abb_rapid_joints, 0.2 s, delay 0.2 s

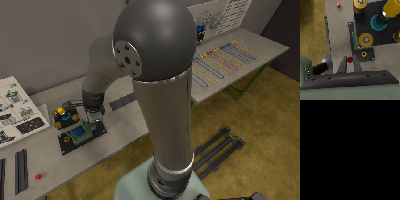R joints -11 8 7 132 31 37 -94, 378 184 136, 1 35 -94, 100 -4 0, 17. Torso joints 534. Base. Camera -3 110 679, 53 -33 -78, -53 -85 0
MoveAbsJ [-11.3,8.0,6.8,131.6,30.6,37.4,-93.9], vmax, fine, tool0;
g_MoveTo 17.3;
Set_torso [533.5];
Set_base [0.0,0.0,0.0];

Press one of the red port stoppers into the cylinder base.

MoveAbsJ [-11.2,22.2,4.2,122.5,32.7,34.1,-102.3], vmax, fine, tool0;
g_MoveTo 0.0;
